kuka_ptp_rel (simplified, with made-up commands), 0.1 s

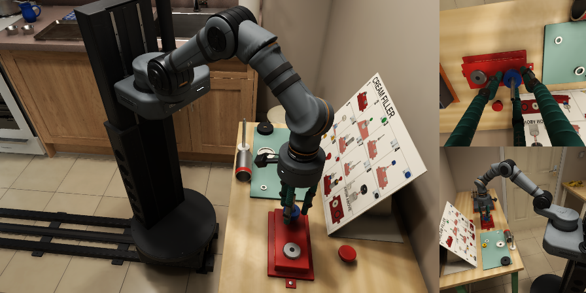R joints 19 -17 46 81 -16 61 -90, 648 -69 940, 1 0 -100, -94 33 -1, 50. Torso joints 798. Base. Camera 863 -567 1615, -51 55 -66, 75 66 -2

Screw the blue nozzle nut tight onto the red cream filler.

PTP_REL {A1 0.06, A2 -0.02, A3 -0.01, A4 0.03, A5 0.01, A6 -0.03, A7 -0.65}
GRIP(32.6)
